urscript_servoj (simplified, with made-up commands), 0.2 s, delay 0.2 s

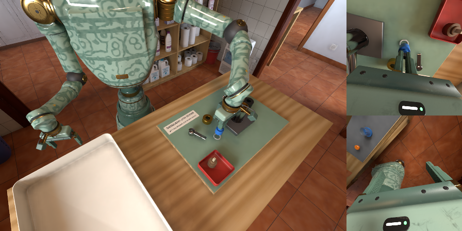R joints 5 -1 13 100 134 126 122, 362 -306 787, 0 0 -100, 0 -100 0, 110. L joints 70 63 -79 87 108 -93 79, 471 422 944, 0 0 -100, 47 -88 0, 8. Torso joints 401. Base. Camera 828 131 1505, -62 12 -78, 17 99 3
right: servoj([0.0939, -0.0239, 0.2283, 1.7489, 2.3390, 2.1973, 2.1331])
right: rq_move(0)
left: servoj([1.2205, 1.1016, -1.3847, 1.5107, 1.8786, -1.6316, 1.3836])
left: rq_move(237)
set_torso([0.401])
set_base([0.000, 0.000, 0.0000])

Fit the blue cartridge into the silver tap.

right: servoj([0.0934, -0.0241, 0.2280, 1.7498, 2.3386, 2.1975, 2.1333])
left: servoj([1.3748, 1.2126, -1.3475, 1.6012, 2.0735, -1.8744, 1.4626])
left: rq_move(255)
set_base([0.000, 0.000, 0.0001])
